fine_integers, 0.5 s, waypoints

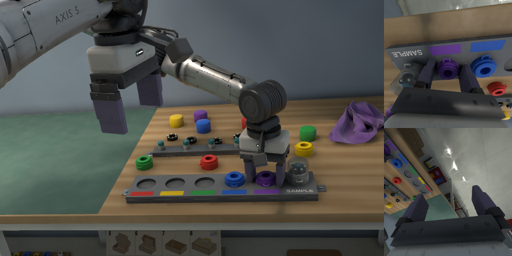R 446 50 292, 0 0 -100, 0 -100 0, 94. L 563 327 33, 0 0 -100, -100 0 0, 53. Base. Camera 772 -411 500, -41 82 -41, 91 40 -11
44610,4964,29242,31415,-7,-7,9400,56287,32682,3259,22217,-22209,-10,5348,0,0,0

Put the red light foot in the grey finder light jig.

44612,4965,29245,31415,-7,-6,9400,55164,33117,5312,21563,-22839,-9,5405,1,0,0
